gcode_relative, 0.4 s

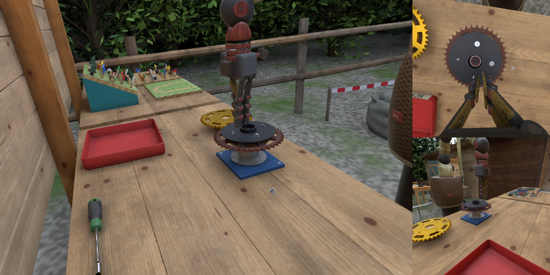R 706 156 160, 0 0 -100, -61 80 0, 7. Base. Camera 711 877 435, 12 -90 -41, -99 -9 -8

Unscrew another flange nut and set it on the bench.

G91 G1 X-66.8 Y53.1 Z0.5 A0.5 B0.1 C-20.8 S4.6
